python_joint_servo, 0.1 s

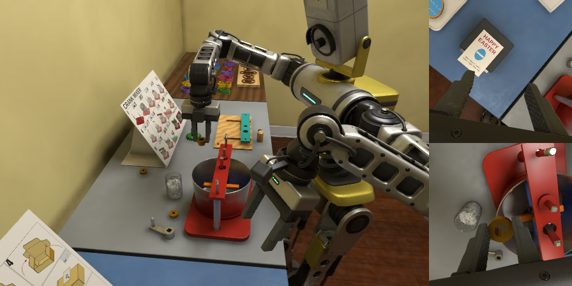R joints 110 27 -101 100 -73 85 3, 425 -78 223, 0 0 -100, -92 38 0, 29. L joints 87 84 -60 115 90 -95 -139, 407 389 299, 38 -1 -93, 18 -98 8, 64. Torso joints 469. Base. Camera 567 745 705, -19 -84 -52, -98 22 0
right.servo_j([1.913, 0.479, -1.768, 1.747, -1.280, 1.483, 0.047])
right.gripper.move(0.029)
left.servo_j([1.519, 1.468, -1.052, 1.999, 1.572, -1.657, -2.427])
left.gripper.move(0.064)
torso.move(0.469)
base.move(0.000, 0.000, 0.000)

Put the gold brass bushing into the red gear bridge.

right.servo_j([1.933, 0.390, -1.731, 1.788, -1.250, 1.481, 0.157])
right.gripper.move(0.000)
left.servo_j([1.520, 1.466, -1.051, 1.999, 1.572, -1.657, -2.426])
